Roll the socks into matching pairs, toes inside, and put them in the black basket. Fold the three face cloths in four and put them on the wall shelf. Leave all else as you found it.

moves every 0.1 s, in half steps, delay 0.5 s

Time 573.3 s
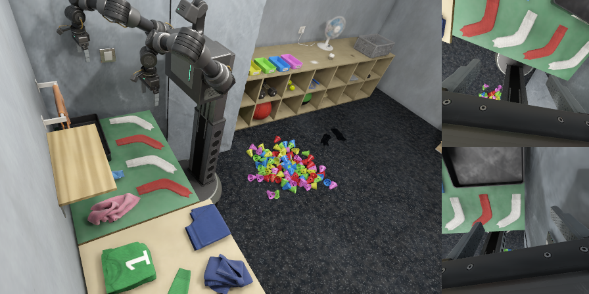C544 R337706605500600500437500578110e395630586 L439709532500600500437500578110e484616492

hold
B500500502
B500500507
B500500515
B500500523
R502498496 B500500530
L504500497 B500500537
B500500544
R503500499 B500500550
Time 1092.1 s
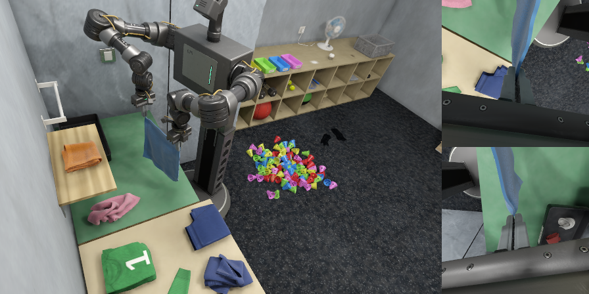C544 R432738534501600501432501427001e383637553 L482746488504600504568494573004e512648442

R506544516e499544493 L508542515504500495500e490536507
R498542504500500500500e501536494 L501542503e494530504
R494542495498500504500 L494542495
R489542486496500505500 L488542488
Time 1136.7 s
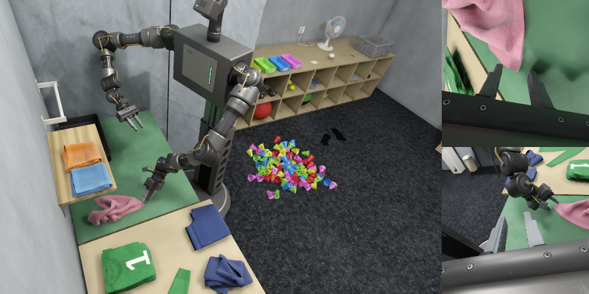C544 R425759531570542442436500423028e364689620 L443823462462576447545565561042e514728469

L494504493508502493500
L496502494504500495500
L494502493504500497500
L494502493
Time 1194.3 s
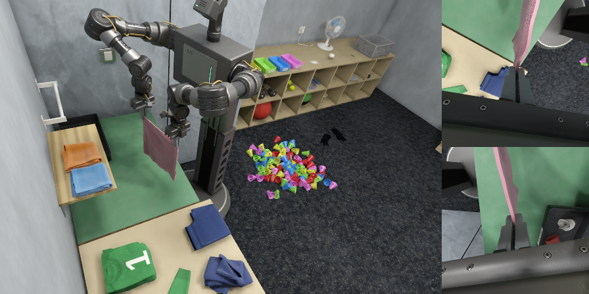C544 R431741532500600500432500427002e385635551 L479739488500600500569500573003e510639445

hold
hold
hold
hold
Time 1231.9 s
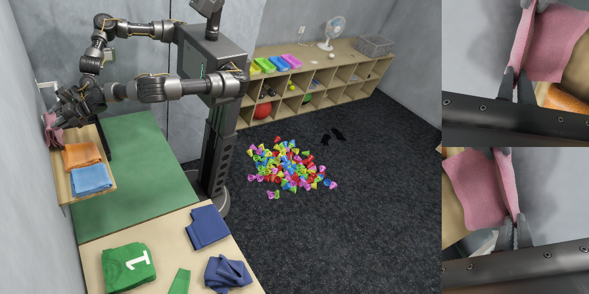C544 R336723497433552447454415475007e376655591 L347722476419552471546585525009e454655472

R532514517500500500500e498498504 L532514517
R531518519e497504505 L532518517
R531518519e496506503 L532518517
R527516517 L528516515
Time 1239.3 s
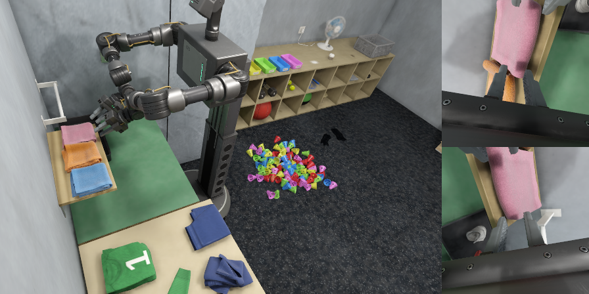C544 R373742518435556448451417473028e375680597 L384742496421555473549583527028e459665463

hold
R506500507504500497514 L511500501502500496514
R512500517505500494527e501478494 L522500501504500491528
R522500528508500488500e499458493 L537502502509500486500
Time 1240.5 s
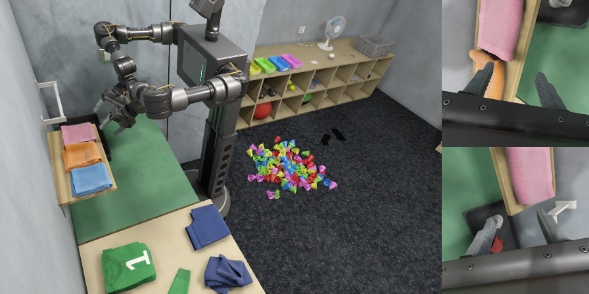C544 R381739528448573455436432464075e375666595 L398739498434573480564568536076e462660460

R518500524506500487500 L528500502506500487500
R508500511503500493500 L514498502
hold
hold
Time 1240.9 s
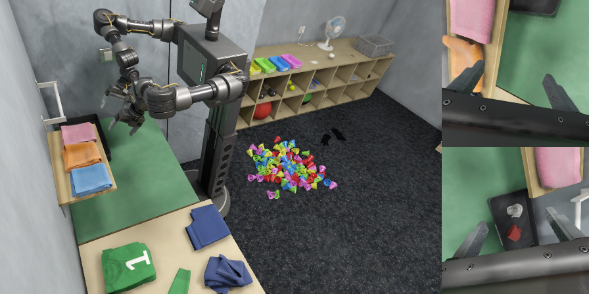C544 R389739539462585463425449459103e374653598 L411739499449585488575551541104e466656455

hold
hold
hold
L500500500
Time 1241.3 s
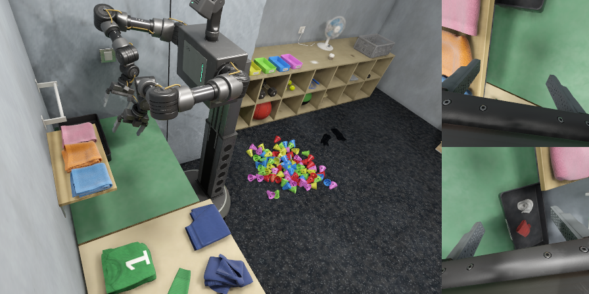C544 R393739543469589467421456457110e374648602 L417739500455589491579544543110e468655453

hold
hold
hold
R502500501
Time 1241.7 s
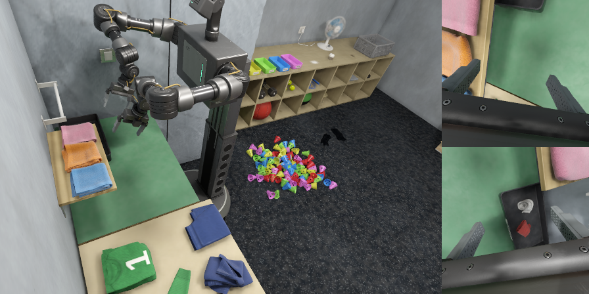C544 R393739543469589467421456456110e374648602 L417739499455589491579544543110e468654453

hold
hold
hold
hold
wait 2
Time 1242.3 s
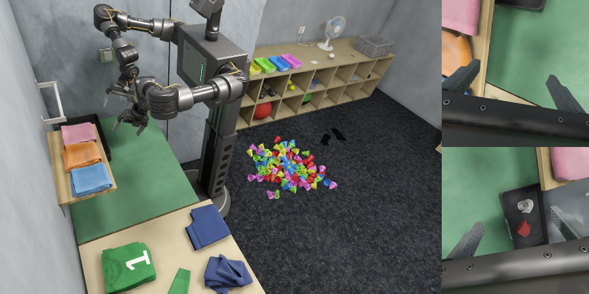C544 R393739543469589467421456456110e374648602 L416739499455589491579544543110e468655453

hold
hold
hold
hold
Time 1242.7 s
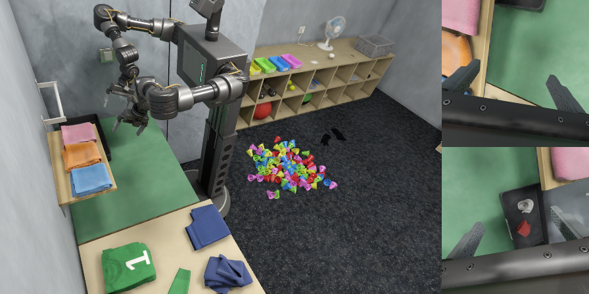C544 R393739543469589467421456456110e374648602 L416739499455589491579544543110e468655453

hold
hold
hold
hold
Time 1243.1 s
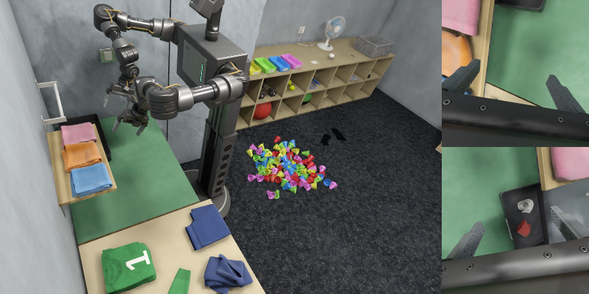C544 R393739543469589467421456456110e374648602 L416739499455589491579544543110e468655453

done
